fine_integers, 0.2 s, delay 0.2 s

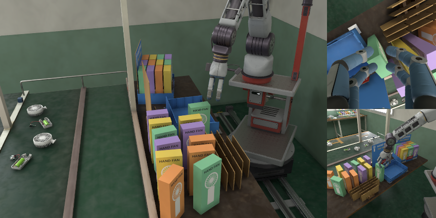R 844 -33 235, 18 -6 -98, 95 28 16, 22, tips 18 -22 146, 18 16 146, -18 16 146, -18 -16 146. Base. Camera 1988 414 834, -75 -46 -47, -50 86 -4
84432,-3334,23491,17845,23643,908,2186,1842,-2157,14631,1842,1629,14642,-1842,1628,14642,-1842,-1629,14641,0,0,0

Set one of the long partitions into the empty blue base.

85588,-2159,23020,21068,20300,1169,1244,1842,-1613,14621,1842,1231,14601,-1842,1231,14601,-1842,-1232,14600,1,2,0
